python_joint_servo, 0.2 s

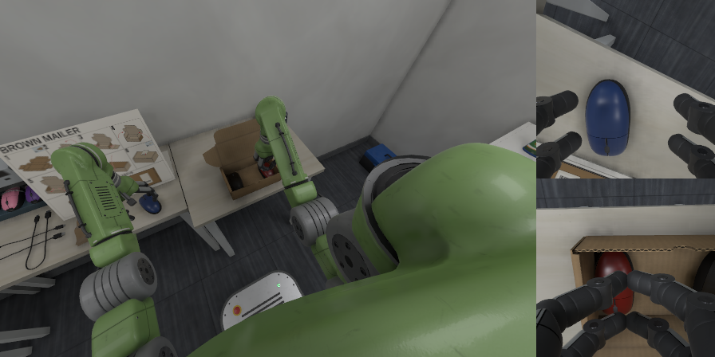R joints 6 -21 91 49 61 -148 -35, 498 -238 896, 9 0 -100, 0 100 0, 0, tips 18 -5 146, 18 8 146, -18 7 146, -18 -6 146. L joints 5 2 71 39 123 144 53, 561 236 866, 3 0 -100, -42 91 -1, 73, tips 18 44 147, 18 -45 146, -18 -44 146, -18 44 147. Torso joints 632. Base. Camera 96 -32 1466, 49 -26 -83, -46 -89 0
right.servo_j([0.105, -0.369, 1.581, 0.847, 1.068, -2.587, -0.616])
right.gripper.move(0.000)
right.move_thumb(0.018, -0.005, 0.146)
right.move_index(0.018, 0.008, 0.146)
right.move_middle(-0.018, 0.007, 0.146)
right.move_ring(-0.018, -0.006, 0.146)
left.servo_j([0.080, 0.038, 1.244, 0.677, 2.154, 2.506, 0.932])
left.gripper.move(0.073)
left.move_thumb(0.018, 0.044, 0.147)
left.move_index(0.018, -0.045, 0.146)
left.move_middle(-0.018, -0.044, 0.146)
left.move_ring(-0.018, 0.044, 0.147)
torso.move(0.632)
base.move(0.000, 0.000, 0.000)

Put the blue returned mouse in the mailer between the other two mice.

right.servo_j([0.106, -0.377, 1.585, 0.852, 1.069, -2.588, -0.617])
right.move_thumb(0.018, -0.003, 0.145)
right.move_index(0.018, 0.005, 0.145)
right.move_middle(-0.018, 0.003, 0.144)
right.move_ring(-0.018, -0.003, 0.144)
left.servo_j([0.068, 0.224, 1.055, 0.590, 2.261, 2.357, 1.044])
left.gripper.move(0.074)
left.move_thumb(0.018, 0.045, 0.147)
left.move_middle(-0.018, -0.045, 0.146)
left.move_ring(-0.018, 0.045, 0.147)
torso.move(0.633)
